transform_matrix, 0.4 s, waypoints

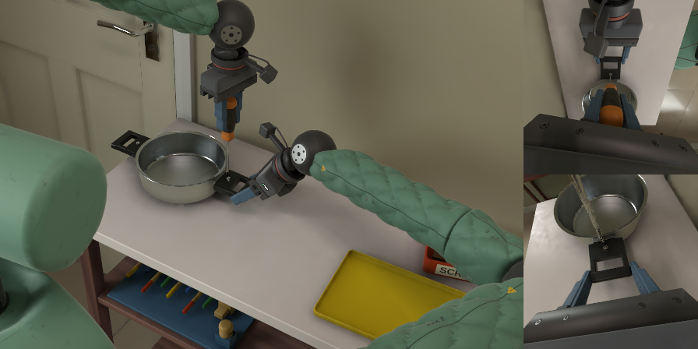R 754 107 46, -2 69 -73, 100 3 0, 66. L 752 154 204, 0 1 -100, -98 19 0, 28. Base. Camera -202 -455 972, 68 38 -62, 51 -86 4
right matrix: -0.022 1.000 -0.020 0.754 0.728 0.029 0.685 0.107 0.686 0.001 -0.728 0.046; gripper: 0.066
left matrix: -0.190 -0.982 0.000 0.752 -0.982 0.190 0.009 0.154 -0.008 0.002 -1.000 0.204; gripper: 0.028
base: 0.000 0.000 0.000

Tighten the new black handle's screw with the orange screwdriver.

right matrix: -0.022 1.000 -0.020 0.753 0.729 0.030 0.684 0.107 0.685 0.000 -0.729 0.046; gripper: 0.056
left matrix: -0.460 -0.888 0.001 0.753 -0.888 0.460 0.002 0.155 -0.002 -0.001 -1.000 0.199; gripper: 0.000
